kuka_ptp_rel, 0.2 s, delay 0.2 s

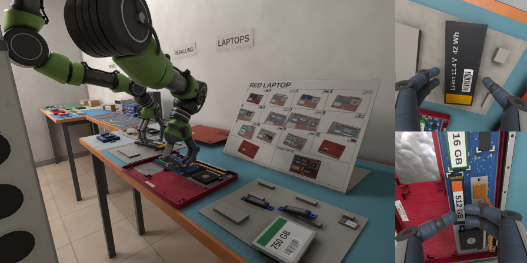R joints -28 -7 81 16 -107 28, 297 -77 823, 6 -1 -100, 100 1 6, 10, tips 0 -15 129, 12 13 131, -12 13 131. L joints 2 -20 95 -9 -37 -165, 372 240 843, -2 -1 -100, 98 19 -2, 79, tips 0 49 146, 12 -47 147, -12 -48 147. Torso joints 816. Base. Camera -71 -600 1089, 62 75 -24, 76 -65 -5

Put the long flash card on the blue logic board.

R: PTP_REL {A1 0.15, A2 0.23, A3 -0.55, A4 0.09, A5 0.18, A6 -0.28}
R: GRIP(0.0)
L: GRIP(79.6)
